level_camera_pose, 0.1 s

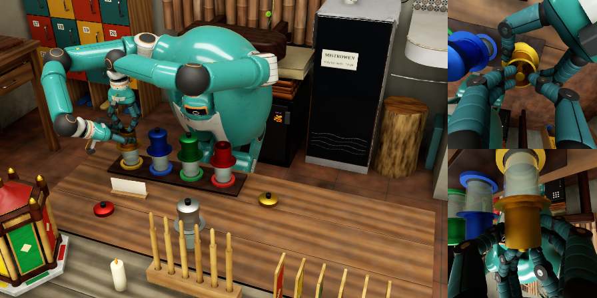R -350 835 1387, 64 52 57, -67 1 74, 48, tips 0 -33 145, 12 33 146, -12 32 147. L -351 794 1391, -2 100 0, -98 -2 18, 18, tips 0 18 145, 12 -17 147, -12 -17 147. Base. Camera 1723, -1 54 84, 100 2 0
R412709597564552557433501574048t500500500i500500500m500500500 L412699598498600500402498518018t500500500i500500500m500500500 B500500500

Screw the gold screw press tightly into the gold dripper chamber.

R412709597564552556433501574034t500530489i500475493m500476493 L412699597499600500404499473018
